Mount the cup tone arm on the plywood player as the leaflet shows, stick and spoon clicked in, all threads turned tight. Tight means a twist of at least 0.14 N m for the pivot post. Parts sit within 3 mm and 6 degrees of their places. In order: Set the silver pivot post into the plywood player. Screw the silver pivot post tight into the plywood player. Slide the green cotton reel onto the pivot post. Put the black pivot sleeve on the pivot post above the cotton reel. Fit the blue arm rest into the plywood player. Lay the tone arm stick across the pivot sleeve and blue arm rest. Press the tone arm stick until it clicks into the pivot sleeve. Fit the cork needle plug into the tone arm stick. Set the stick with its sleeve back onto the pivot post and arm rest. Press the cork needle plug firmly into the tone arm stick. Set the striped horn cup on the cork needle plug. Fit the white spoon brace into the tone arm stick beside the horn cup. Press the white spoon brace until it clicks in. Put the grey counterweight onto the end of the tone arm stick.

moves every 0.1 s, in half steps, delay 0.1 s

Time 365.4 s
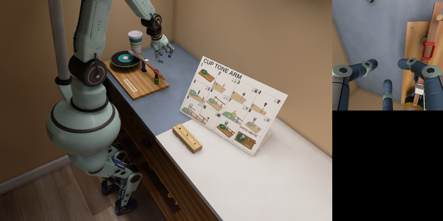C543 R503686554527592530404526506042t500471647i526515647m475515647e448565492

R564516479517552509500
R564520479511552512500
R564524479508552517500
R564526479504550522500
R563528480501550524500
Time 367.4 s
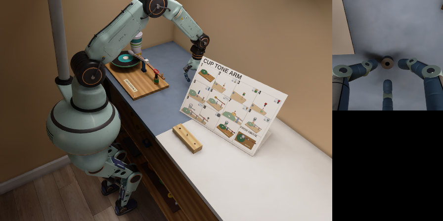C543 R546716541500600500473500596042t500471647i526515647m475515647e488597508

R500534500
R499526498
R500514500
hold
hold
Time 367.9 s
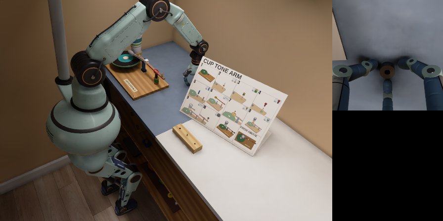C543 R546723541500600500473500596042t500471647i526515647m475515646e491601509

Rt500506500i496498500m504498500
hold
Ri496498500
Rt500506500i496497500m504497500
Rt500505500i496497500m504497500
Rt500506500i496497500
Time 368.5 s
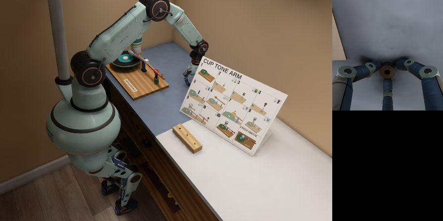C543 R546723541500600501473500596030t500479647i521512647m479512646e491601509

Rt500506500i496498500m504498500
Rt500506500i495498500m504498500
Rt500500499i499500500m504498500
Rt500504497i494497497m505497497
Rt500508495i489493494m510494494
Rt500513494i485491492m513493492
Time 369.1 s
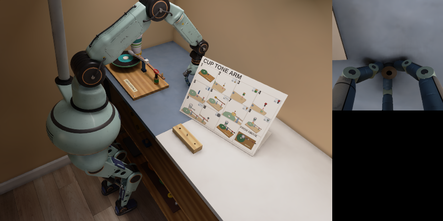C543 R546723541500600500473500596023t500482647i519511647m483510647e491601509

R500496500t500512495
R499474498m512494494
R494446499500496497500
R479422496504488492500
R463412491506478488500
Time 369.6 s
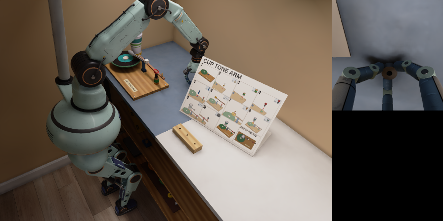C543 R545718541501600501472500596021t500484646i518510646m484509646e489597508

R453422488506472485500
R449438486508470484500
R446446486505468484500
R446448486503466485500
R444448485502466486500
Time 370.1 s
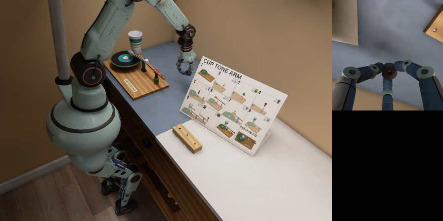C543 R533698538515598509448500586021t500484646i518510646m484509646e470577499

R442452486500466490500
R442456486495464496500
R444462485490464500500
R445470484489466506500
R446476486487466510500
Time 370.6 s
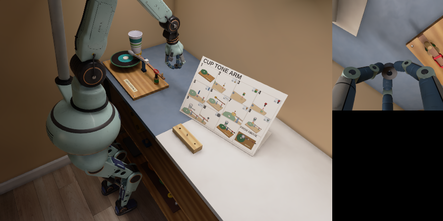C543 R518685534520597513423507564020t500484646i518510646m484509646e453566490

R450480488485466514500
R452488489487470515500
R456502491487472515500
R460518490487474515500
R472536493491482512500
